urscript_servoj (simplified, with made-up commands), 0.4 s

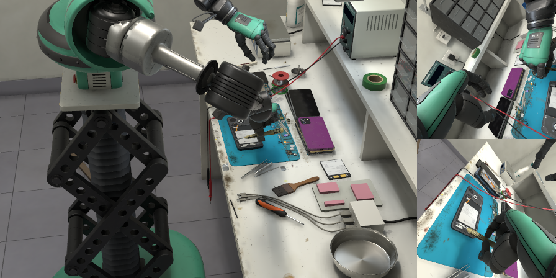R joints 79 39 -121 104 47 -13 7, 394 -19 817, 22 6 -97, 13 99 9, 0, tips 18 35 106, 19 54 108, 7 45 63, -10 43 56, -22 41 51. L joints 13 65 -36 137 25 -47 24, 409 141 972, 35 0 -94, -73 63 -27, 31, tips 15 -24 124, 24 -69 125, 6 -70 125, -10 -41 66, -22 -39 59. Torso joints 340. Base. Camera 75 -1509 1888, 9 81 -58, 99 -12 -1
right: servoj([1.3839, 0.6788, -2.1095, 1.8127, 0.8143, -0.2301, 0.1212])
right: rq_move(255)
right: set_thumb([0.018, 0.035, 0.106])
right: set_index([0.019, 0.054, 0.108])
right: set_middle([0.007, 0.045, 0.063])
right: set_ring([-0.010, 0.043, 0.056])
right: set_little([-0.022, 0.041, 0.051])
left: servoj([0.2238, 1.1296, -0.6203, 2.3857, 0.4370, -0.8194, 0.4180])
left: rq_move(173)
left: set_thumb([0.015, -0.024, 0.124])
left: set_index([0.024, -0.069, 0.125])
left: set_middle([0.006, -0.070, 0.125])
left: set_ring([-0.010, -0.041, 0.066])
left: set_little([-0.022, -0.039, 0.059])
set_torso([0.340])
set_base([0.000, 0.000, 0.0000])

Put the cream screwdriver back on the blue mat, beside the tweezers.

right: servoj([1.4409, 0.6018, -2.2053, 1.7159, 1.0899, -0.2317, 0.1597])
right: set_thumb([0.018, 0.040, 0.104])
right: set_index([0.020, 0.048, 0.105])
right: set_middle([0.007, 0.044, 0.063])
right: set_little([-0.021, 0.041, 0.051])
left: servoj([0.2258, 1.1275, -0.6217, 2.3853, 0.4382, -0.8218, 0.4159])
left: set_little([-0.021, -0.039, 0.059])
set_base([0.000, 0.000, 0.0001])
